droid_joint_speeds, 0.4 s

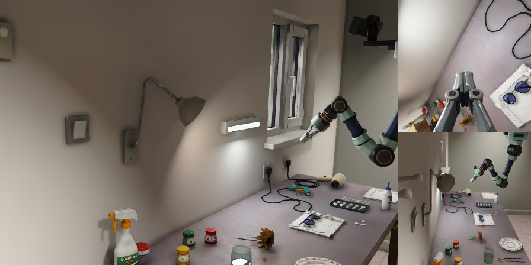R joints -28 13 132 -10 -106 -103, 430 179 1121, 63 13 -76, -61 -52 -60, 0. Torso joints 366. Base. Camera -263 2002 1423, 58 -80 -15, -81 -59 3

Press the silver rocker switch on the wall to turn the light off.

[0.00, 0.00, 0.00, 0.00, 0.00, 0.00, 1.00, 0.000, 0.004, 0.099, 0.000]
